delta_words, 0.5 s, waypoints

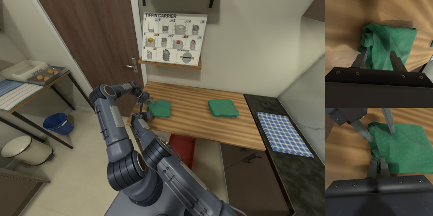R -113 695 554, 20 62 76, 97 -24 -5, 8. L -104 684 641, 58 81 -4, 81 -58 -4, 58. Base. Head 29 49. Camera 720, 0 75 66, 100 0 0

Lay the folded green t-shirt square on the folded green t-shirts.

R right 0 tipaway 0 close 1 L down 2 away 12 tipaway 0 open 1 B500500500 E501500
